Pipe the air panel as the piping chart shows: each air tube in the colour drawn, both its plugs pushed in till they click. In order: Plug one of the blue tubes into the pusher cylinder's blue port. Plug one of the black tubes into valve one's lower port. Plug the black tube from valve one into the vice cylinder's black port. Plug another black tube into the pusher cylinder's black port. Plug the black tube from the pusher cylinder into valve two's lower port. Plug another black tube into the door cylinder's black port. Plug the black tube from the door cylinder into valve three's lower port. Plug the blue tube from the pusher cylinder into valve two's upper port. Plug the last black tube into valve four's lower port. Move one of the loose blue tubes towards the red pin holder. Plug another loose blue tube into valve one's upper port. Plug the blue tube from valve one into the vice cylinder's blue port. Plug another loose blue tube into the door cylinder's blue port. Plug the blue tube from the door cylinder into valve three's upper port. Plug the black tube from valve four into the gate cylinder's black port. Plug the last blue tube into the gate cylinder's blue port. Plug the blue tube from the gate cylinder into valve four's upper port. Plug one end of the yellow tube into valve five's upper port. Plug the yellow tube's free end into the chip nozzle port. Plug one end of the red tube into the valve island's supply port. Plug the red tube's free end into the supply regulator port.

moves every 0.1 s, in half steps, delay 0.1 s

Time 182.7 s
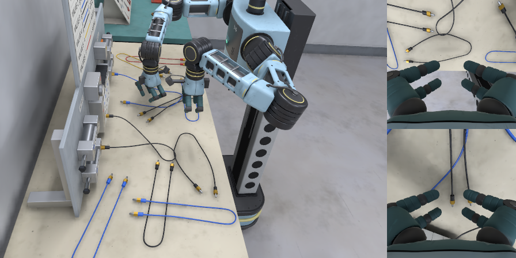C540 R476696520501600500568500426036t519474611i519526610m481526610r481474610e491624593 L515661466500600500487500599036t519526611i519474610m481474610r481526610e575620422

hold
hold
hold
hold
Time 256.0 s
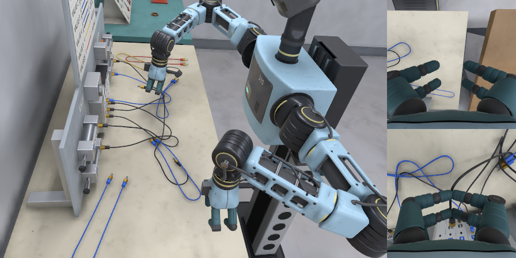C540 R478681517489599499496498400000t519496609i519506609m481505608r481495608e533615577 L531661361501600500512500401036t519526611i519474610m481474611r481526610e600622334

R403576539503474503500
R399580509
R412574496
R437554494
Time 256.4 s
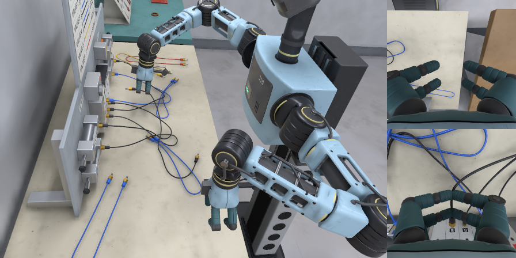C540 R462693524489599498512499401000t519496609i519506608m481505608r481495608e524617570 L530661361501600500512500401036t519526611i519474610m481474611r481526610e600622334

R459536497
R479518499
hold
R498502501
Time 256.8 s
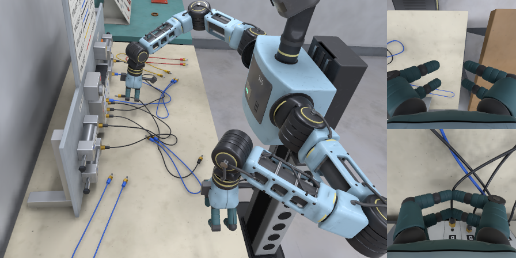C540 R455699523488599498512500401000t519496609i519506608m481505608r481495608e520619567 L531661361501600500512500401036t519526611i519474610m481474611r481526610e600622334

hold
hold
hold
hold
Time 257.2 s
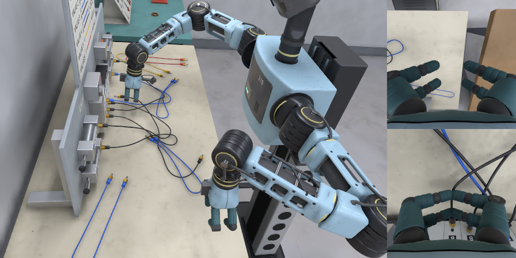C540 R454700523487599498512500401000t519496609i519506608m481505608r481495608e520619567 L531661361501600500512500401036t519526611i519474610m481474611r481526610e600622334

hold
R494500502502500493500
R488500502503500488500
R482500499501500489500e471498470
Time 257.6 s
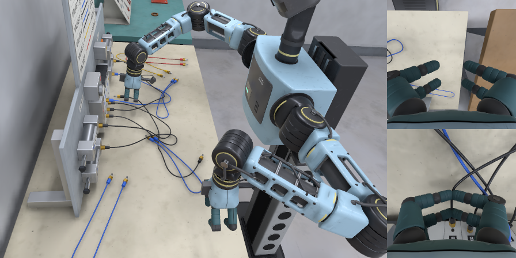C540 R454700523491600499512500401000t519496609i519506608m481505608r481495608e518619565 L531661361501600500512500401036t519526611i519474610m481474611r481526610e600622334

R480498498e478494476
R480498498
R482498499
R480498498
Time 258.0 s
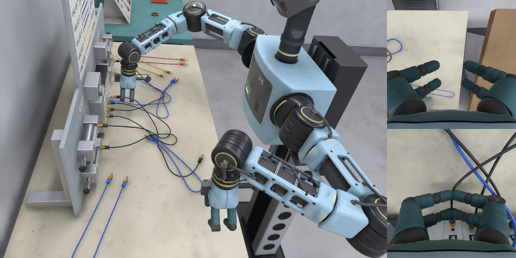C540 R450700523493600499512500401000t519496609i519506608m481505608r481495608e515618562 L531661361501600500512500401036t519526611i519474610m481474611r481526610e600622334

R481498495
R485498497
hold
hold
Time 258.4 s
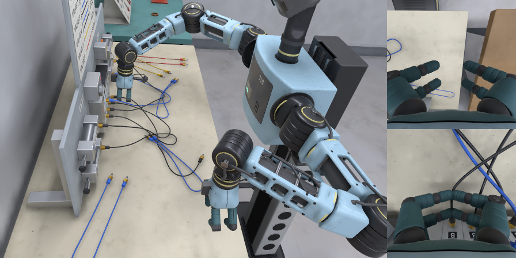C540 R447699522493600499512500401000t519496609i519506608m481505608r481495608e513619559 L531661361500600500512500401036t519526611i519474610m481474611r481526610e600622334

hold
hold
hold
R493500498
R485500497
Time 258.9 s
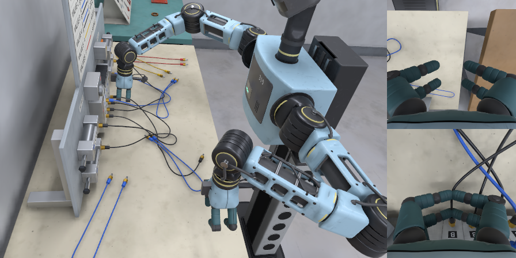C540 R447700522493600499512500401000t519496609i519506608m481505608r481495608e513619559 L531661361501600500512500401036t519526611i519474610m481474611r481526610e600622334

R479500496
R478498498
R478498498
R479500499
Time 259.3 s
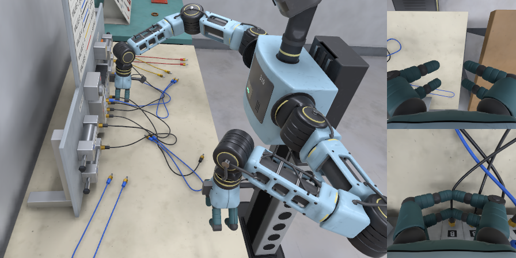C540 R445700522493600499512500401000t519496609i519506608m481505608r481495608e511620557 L531661361500600500511500401036t519526611i519474610m481474611r481526610e600622334

hold
R484498500
R493498501
R503498500
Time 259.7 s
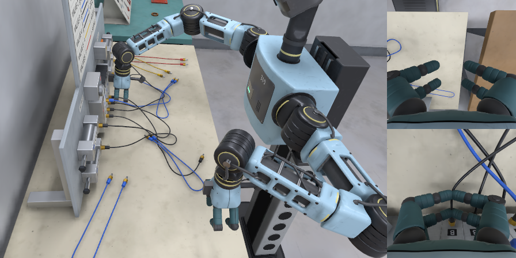C540 R445700522493600499512500401000t519496609i519506608m481505608r481495608e511620557 L532661361500600500511500401036t519526611i519474610m481474611r481526610e600622334

R511498501
R517498502
hold
hold
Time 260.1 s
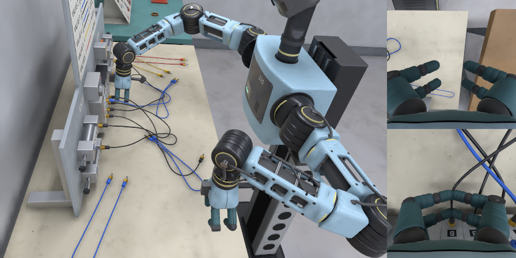C540 R446700522493600499512500401000t519496609i519506608m481505608r481495608e513619559 L530661361501600500512500401036t519526611i519474610m481474611r481526610e600622334

hold
hold
hold
hold
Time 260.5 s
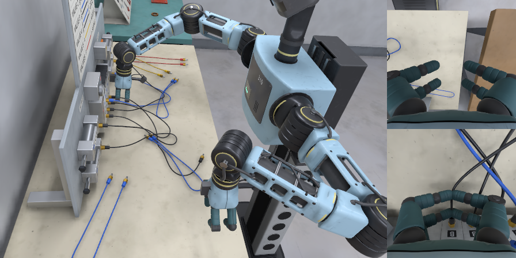C540 R446700522493600499512500401000t519496609i519506608m481505608r481495608e513619559 L530661361501600500512500401036t519526611i519474610m481474611r481526610e600622334

hold
hold
hold
hold
